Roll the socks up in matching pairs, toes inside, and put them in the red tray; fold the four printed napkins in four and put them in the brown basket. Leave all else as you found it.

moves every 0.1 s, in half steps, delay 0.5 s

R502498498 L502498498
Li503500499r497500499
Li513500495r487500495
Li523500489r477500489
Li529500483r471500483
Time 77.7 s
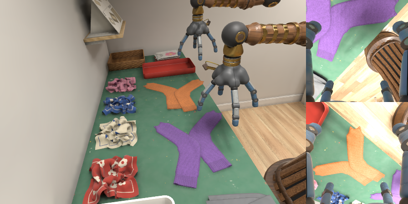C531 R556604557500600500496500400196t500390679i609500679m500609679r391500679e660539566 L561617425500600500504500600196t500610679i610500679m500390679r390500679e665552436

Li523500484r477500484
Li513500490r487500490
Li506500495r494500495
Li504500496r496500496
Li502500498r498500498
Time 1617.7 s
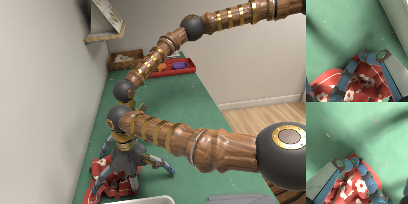C531 R463655413500600499526499404000t500496677i641500660m500515679r360500660e537550480 L466655369501600495521495402011t500519680i639500661m500488679r360500660e549566311

Lt500492499
Lt500489498
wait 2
Lm499499501
L504502502m499498501
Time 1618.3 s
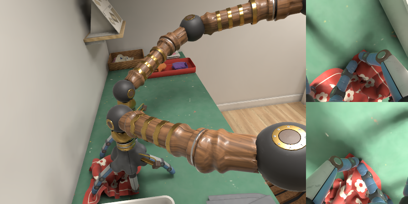C531 R463655413500600499526499404001t500493677i641500660m500513679r360500660e537550480 L466655369501600496521496402011t500519680i639500661m500488679r360500660e549566311

Lm498498502
Lm498497502
hold
Lm497495502
Lm497494502
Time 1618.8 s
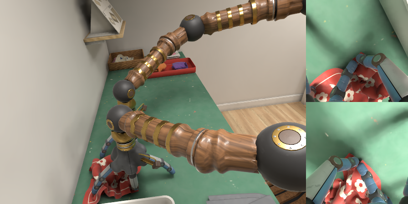C531 R463655413500600499526499404001t500492677i641500660m500513679r360500660e537550480 L466655369501600496521496402003t500511679i639500661m500489679r360500660e549566311

hold
Lm497493503
hold
Lm498494504
Lm499494504
Lm499495503
Lm500494503
hold
Lm501493503
Lt500496497m501495502
Lm501513492
hold
Lt500497499
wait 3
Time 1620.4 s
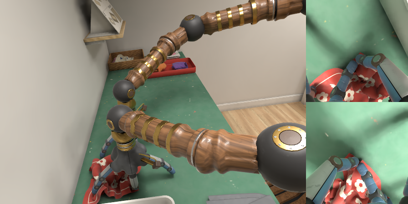C531 R463655413500600499526499404001t500492677i641500660m500513679r360500660e537550480 L466655369501600496521496402001t500508678i639500661m500488679r360500660e549566311

hold
hold
hold
Rt500502499m500487493
hold
Rm500487492
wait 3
Rt500506497
Rt500509495
Rt500507496
Rt500504498
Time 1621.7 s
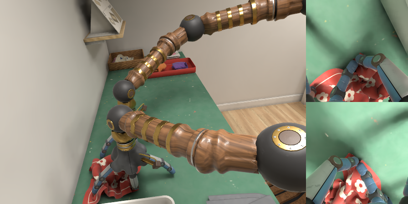C531 R463655413500600499526499404000t500492678i641500660m500511678r360500660e537550480 L466655369501600496521496402000t500509678i639500661m500490678r360500660e549566311

Rt500503498
hold
R502498500 L504500500
R502490502e500494494 L504492500
R504482506 L504484500
R505476508 L506478500
R504476506 L506476500
R502476506 L504474500
R504478506 L504478500
R504486504 L504486500
Le495492510
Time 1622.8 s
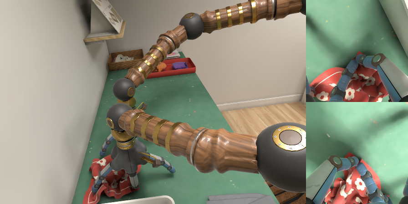C531 R463652414500600499526499404000t500491678i641500660m500511678r360500660e537548482 L466653369501600496521496402000t500510679i639500661m501491677r360500660e549565309

hold
hold
hold
hold
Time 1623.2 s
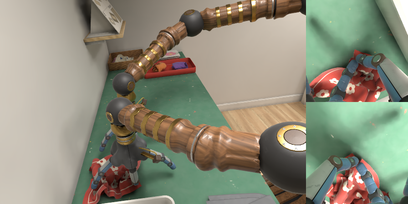C531 R464648415500600499526499404000t500491678i641500660m500511677r360500660e537546484 L467648369501600496521496402000t500510679i639500661m501491677r360500660e549564308

R504488504498512500500 L506490500504502500500
R507480510498522500500 L510482501506502502500
R507476512498524500500e498490506 L512478503506502502500
R507478512498524500500 L512478503506502502500
R507478512498524498500t500504498 L510478501508500501500
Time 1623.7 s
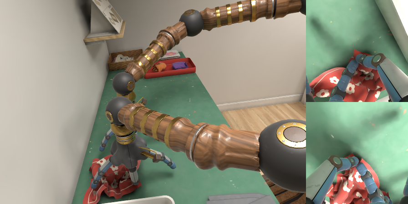C531 R464648415500600499526499404000t500491678i641500660m500511677r360500660e537546484 L467648369501600496521496402000t500510679i639500661m501491677r360500660e548562308

R509478511498522498500 L510478501
R513474511496518500500 L514474499506494500500
R517470513496516500500 L518470499506490502500
R517466515496514500500e505484522 L520468499504488502500
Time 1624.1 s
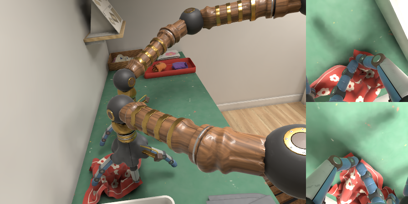C531 R464645417500600498511498401000t500491678i641500660m499510677r360500660e538543488 L468645370500600500520500402000t500510679i639500661m501491677r360500660e550562303

R519466513496512500500 L520466499504486500500
R519468515496512500500 L520466499506486500500
R517468513494514498500 L520468497506486502500e505496482
R517466513494514498500 L520470497504488502500e505492482
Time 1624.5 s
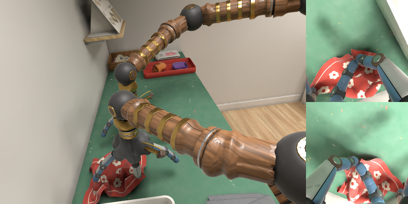C531 R466640420499600495495495400000t500491678i641500660m499510677r360500660e540540494 L471640370499600505523505403000t500510679i639500661m501492677r360500660e551562298

R517470513496512500500 L518470497504488500500
R512482507 L512480499
hold
R502498498500500498500 L502500500500500500500
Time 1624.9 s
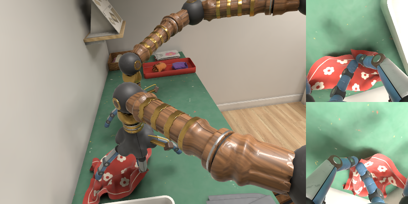C531 R470633423498600492485492401000t500490678i641500660m499509677r360500660e543536502 L475633370497600508533509406000t500510679i639500661m501492677r360500660e553562292

hold
hold
hold
hold
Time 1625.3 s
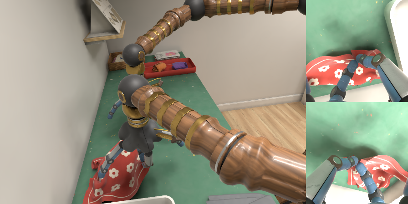C531 R473628425497599490478490403000t500490678i641500660m499509677r360500660e545534506 L477628370496599510539511409000t500510679i639500661m501492677r360500660e554561289

hold
L502496498
hold
hold
hold
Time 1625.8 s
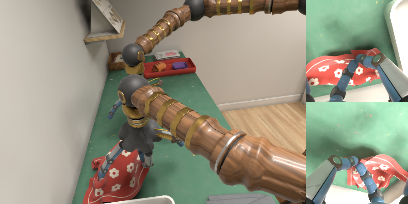C531 R472628425498599490478490403000t500490678i641500660m499509677r360500660e545534506 L477628370496599510539511409000t500510679i639500661m501492677r360500660e554561289

hold
R518486499500504502500 L518488497500498500500
R532474500498506502500 L532476494502494500500
R538470502498506500500e509482519 L538470494502494502500e503502490
R536472502498506500500 L540472493502494502500e511496477
R536472500498506500500 L538474494502494500500
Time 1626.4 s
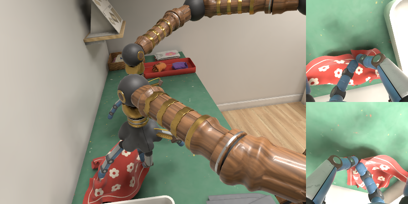C531 R472628425498599490478490403000t500490678i641500660m499509677r360500660e545534506 L477628370496599510539511409000t500510679i639500661m501492677r360500660e554561289

R536472502498506498500 L536474492502494500500
R534472500500506498500 L536472494502494500500
R536474502500506500500 L536472494500494498500
R536472500498504500500e509484513 L538472494500496498500
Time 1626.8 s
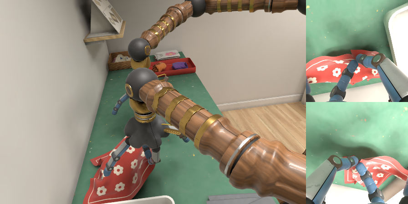C531 R479622425496599489474488404000t500490678i641500660m499509677r360500660e547530511 L485622369494599511543512410000t500510679i639500661m501492677r360500660e558561283

R536472502498504500500e511482515 L538472494502494500500
R536472502498506500500e509486511 L536474494502494500500
R534476500498506498500e509490511 L534476494502496500500
R520482501e504494506 L520482495
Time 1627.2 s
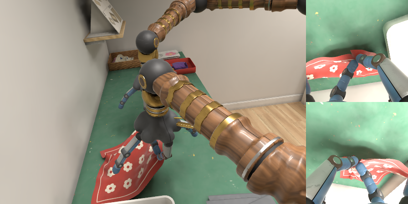C531 R487617425495599488469488406000t500490678i641500660m499509677r360500660e551526516 L492617367493599511547513413000t500510679i639500661m501492677r360500660e560560278

hold
L502500500
hold
hold
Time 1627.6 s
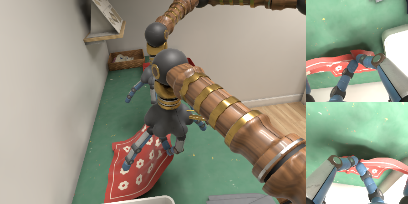C531 R494611425494599487465486407000t500490678i641500660m499509677r360500660e554522521 L499611366492599512551514415000t500510679i639500661m501492677r360500660e563560273

hold
L504498500500498500500
L502498500
R502496500 L502496500
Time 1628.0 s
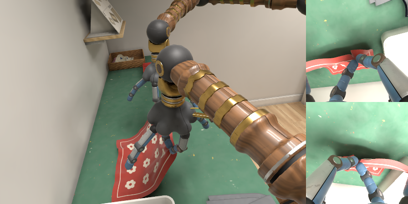C531 R495610425495599487465486407000t500490678i641500660m499509677r360500660e554521521 L500610366493599512551514415000t500510679i639500661m501492677r360500660e564560272

R502490500e496496494 L502488500e496488504
R502476500e496482494 L502478500e496474504
R504464500e496470494 L502466500e498464504
R504454500e496462494 L504454500e498458504
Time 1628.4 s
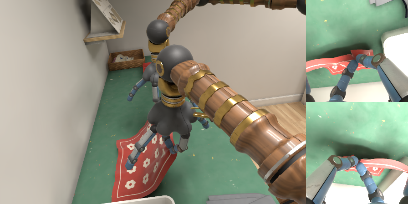C531 R495610425495599487465486407000t500490678i641500660m499509677r360500660e554521521 L500610366493599512551514415000t500510679i639500661m501492677r360500660e564560273

R502446498e496458494 L504444500e496454504
R502444498e496458494 L502444500e494454504
R502454500e496464494 L502456498e496460504
R502460500e496466496 L502462498e498462504
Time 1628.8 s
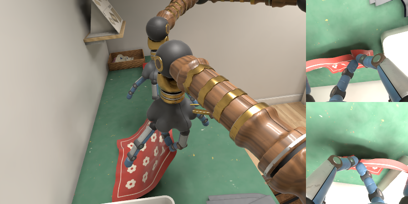C531 R495606425495599487465486407000t500490678i641500660m499509677r360500660e554517521 L500606366493599512551514415000t500510679i639500661m501492677r360500660e563555272

R502460498e496464494 L502460500e498460504
R502458498e496462494 L502458500e496460504
R504460500e496468494 L502460500e496464504
R504464500e496472496 L502464500e498466504
